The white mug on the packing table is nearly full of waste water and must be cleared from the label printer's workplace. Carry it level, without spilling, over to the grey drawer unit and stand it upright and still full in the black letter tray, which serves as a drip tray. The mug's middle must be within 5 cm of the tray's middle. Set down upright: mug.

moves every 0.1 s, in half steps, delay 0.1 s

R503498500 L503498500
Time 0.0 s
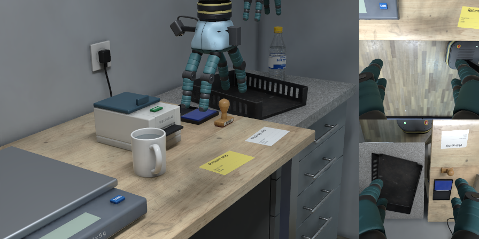C519 R557557639500600500441500419112t519434631i519566631m481566631r481434631e631506661 L513570481500600500559500581112t519566631i519434631m481434631r481566631e590516477

R510498502 L498502507501502502500
R519500507 L490506516503504503500
R538500515 L475516536508510509500
R559500524 L459526554513518515500
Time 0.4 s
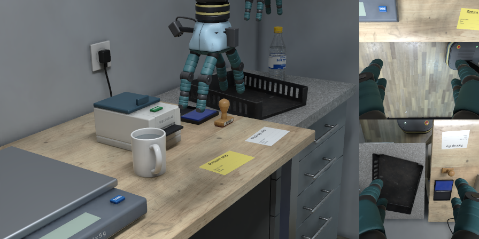C519 R561557640500600500441500419112t519434631i519566631m481566631r481434631e634505663 L509572485497600503562499578112t519566631i519434631m481434631r481566631e588518477

R579498533 L450532568517524520500
R596498540 L447534570519528523500
R605498542 L450534568523530525500
R608498543 L453534562526532525500
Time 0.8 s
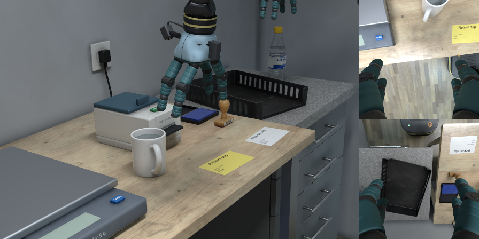C519 R577557647499600500441500419112t519434631i519566631m481566631r481434631e647501674 L500578497486598516575499567112t519566631i519434631m481434631r481566631e584523477

R608498543 L453536560528532524500
R608500543 L455536558526532522500
R608500543 L453538560528530521500
R608500546 L453542562529530520500
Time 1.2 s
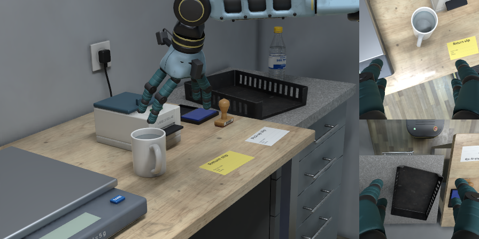C519 R595557655499600500441500419112t519434631i519566631m481566631r481434631e664500684 L491585508480591535586499551112t519566631i519434631m481434631r481566631e579529478

R603500542 L453548565530530517500
R597500539 L453554568528530515500
R578500531 L460552562523524512500
R556500524 L471546547516516510500
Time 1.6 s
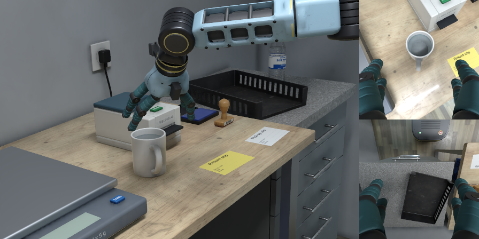C519 R609557660499600500441499419112t519434631i519566631m481566631r481434631e680504690 L484593518480584551593499537112t519566631i519434631m481434631r481566631e571538483

R534500513 L485530528509508505500
hold
R510498502 L501504504
hold
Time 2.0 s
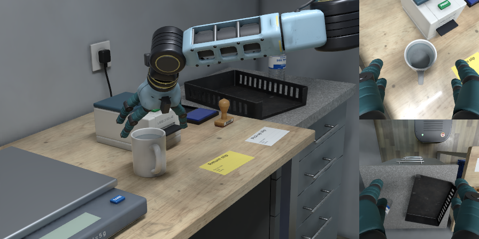C519 R613557662500600500441500419112t519434631i519566631m481566631r481434631e684506691 L481597522480581555594500534112t519566631i519434631m481434631r481566631e568541485

hold
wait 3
R506500501 L506496501
hold
L506496501
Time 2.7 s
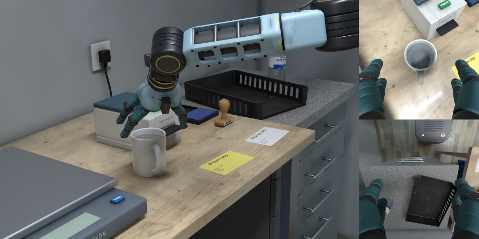C519 R613557662500600500441500419112t519434631i519566631m481566631r481434631e684506691 L482597522480581555594500534112t519566631i519434631m481434631r481566631e568540485

R504498502
hold
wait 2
L502508506t500493500i500507500m500507500r500493500
L500522516t500494501i500504501m500504501r500496501
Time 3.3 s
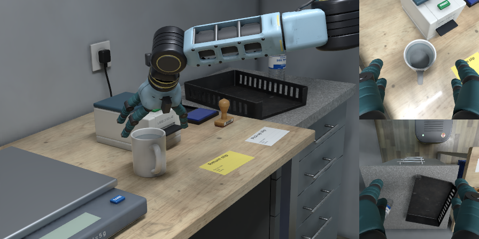C519 R613557662500600500441500419112t519434631i519566631m481566631r481434631e684506691 L482597522480581555594500534112t519566631i519434631m481434631r481566631e568540485

L496546529t500490503i500516504m500516504r500484504
L490564542t500496500i500504500m500504500r500496500
R503500500 L487578553t500498499
L485578554
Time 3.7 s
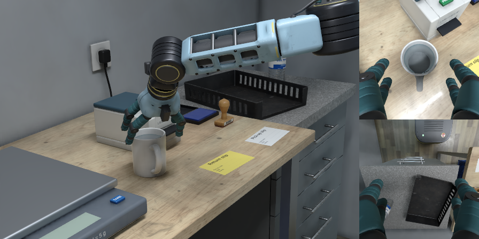C519 R613557662500600500441500419112t519434631i519566631m481566631r481434631e684506691 L480605527480581555594500534096t519556633i519444633m481444633r481556633e565545488

L489564546t500499499i500501499m500501499r500499499
L493542532t500496501i500506501m500506501r500494501
L498522517t500485502i500522502m500522502r500478502
L501508507t500496501i500505501m500505501r500495501
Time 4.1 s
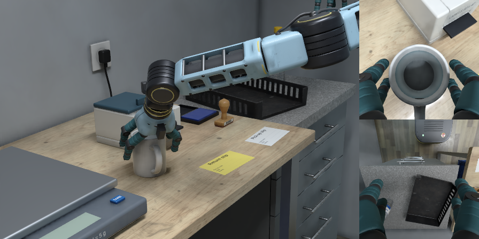C519 R613557662500600500441500419112t519434631i519566631m481566631r481434631e684506691 L478616535481581555594500534086t519552632i519449633m481449633r481551633e562550492

Lt500490500i500514500m500514500r500486500
Lt500508498i500489497m500489497r500511497
hold
Li500487498m500488498r500512498
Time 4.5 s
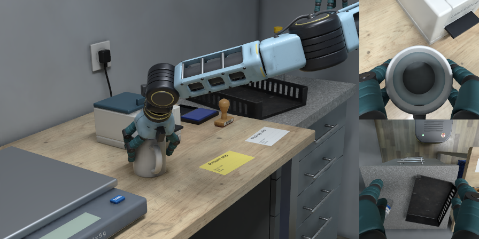C519 R613557662500600500441500419112t519434631i519566631m481566631r481434631e684506691 L478617535480581555594500534086t519552632i519450632m481449632r481550632e561550493

Li500495499m500495499r500505499
Lt500496500i500504500m500505500r500496500
Li500505500m500505500r500495500
Lt500495500i500505500m500505500r500495500
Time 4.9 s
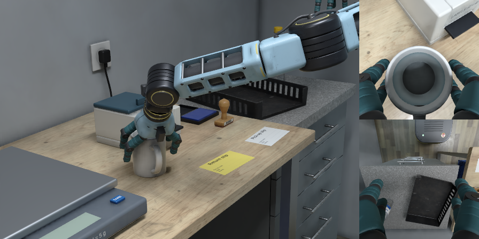C519 R613557662500600500441500419112t519434631i519566631m481566631r481434631e684506691 L478617535480581555594500534088t519552631i519448631m481448631r481552631e561550493

Lt500495500i500505500m500505500r500495500
Lt500495500i500505500m500505500r500495500
Lt500495500i500505500m500505500r500495500
Lt500495500i500505500m500505500r500495500
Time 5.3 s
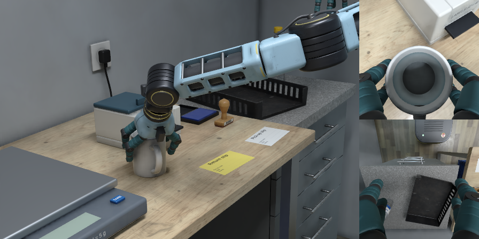C519 R613557662500600500441500419112t519434631i519566631m481566631r481434631e684506691 L478617535480581555594500534077t519546631i519453631m481453631r481547631e561550493

Lt500495500i500505500m500505500r500495500
Lt500495500i500505500m500505500r500495500
Lt500495500i500505500m500501500r500499500
Lt500499500i500501500m500502500r500498500
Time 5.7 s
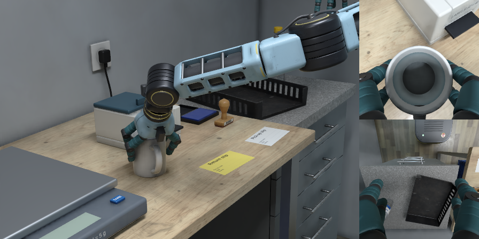C519 R613557662500600500441500419112t519434631i519566631m481566631r481434631e684506691 L478617535480581555594500534067t519541631i519457631m481455631r481544631e561550493

Lt500491499i500514499m500516499r500484499
Lt500482498i500528496m500530496r500470496
Lt500476496i500537492m500539492r500461492
L503490500t500477496
L504480499m500538492
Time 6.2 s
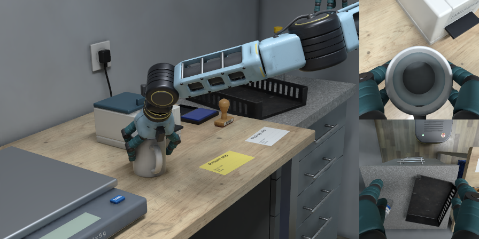C519 R613557662500600500441500419112t519434631i519566631m481566631r481434631e684506691 L478617535480581555594500534062t519539631i519460631m481457631r481542631e561550493

L504458499
L503426500498500501500
L505396503496500501500
L507372505494500499500
